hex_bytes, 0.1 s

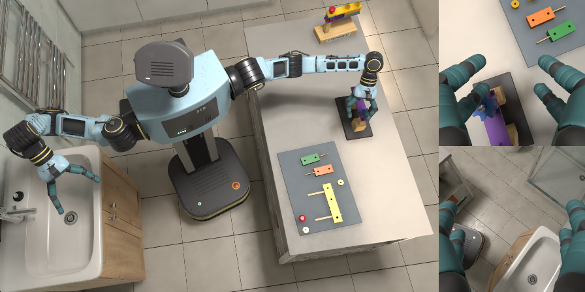R -494 1022 258, 43 73 -52, -69 -10 -72, 112, tips 19 -66 131, 19 66 131, -19 66 131, -19 -66 131. L 465 1376 653, -10 81 -57, -98 2 19, 54, tips 18 35 131, 19 -35 131, -19 -35 131, -19 35 131. Base. Camera 2379, -7 93 36, 100 7 0

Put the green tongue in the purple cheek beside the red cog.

80080080080080080000080080080080080080080080080080080080088F8918B075C740925845800800800800800800800800800800800800800800800
